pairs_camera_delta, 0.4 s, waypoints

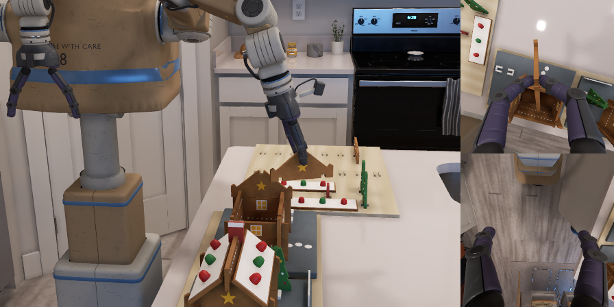R -405 -91 1342, 2 95 31, 99 3 -13, 126, tips 0 -74 146, 0 74 147. L 144 7 1250, 33 88 35, 17 31 -93, 2, tips 0 9 146, 0 -10 146. Base. Camera 604, -2 -95 -30

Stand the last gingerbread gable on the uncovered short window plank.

R: position x=+0 y=+0 z=+0 rotation rx=-0.1 ry=+0.0 rz=-0.1 | L: position x=-82 y=+34 z=-60 rotation rx=+0.3 ry=+14.3 rz=+4.8 grip=-2 thumb thumb_x=+0 thumb_y=-7 thumb_z=-3 index index_x=+0 index_y=+12 index_z=-5 | base forward=+0 left=+0 turn_left=+0.0
